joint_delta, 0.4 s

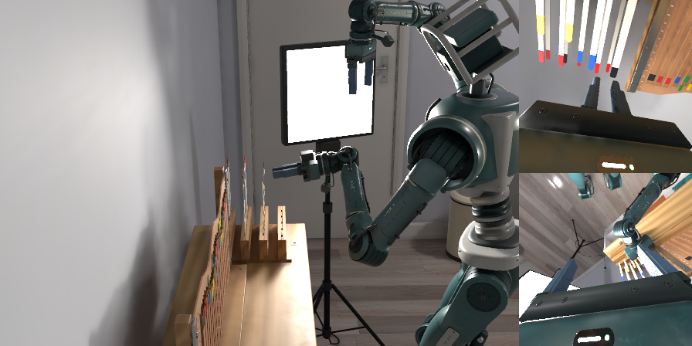R joints 145 12 -103 83 -37 97 -112, 352 -6 427, 0 0 -100, 0 100 0, 110. L joints 30 11 -45 113 -46 -93 56, 540 160 190, 86 47 -17, -48 88 0, 21. Torso joints 432. Base. Camera -302 1728 849, 47 -81 -35, -87 -49 -3

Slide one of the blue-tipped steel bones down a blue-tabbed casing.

R500500500499500501500500 L521472494398497548549500 B500500500
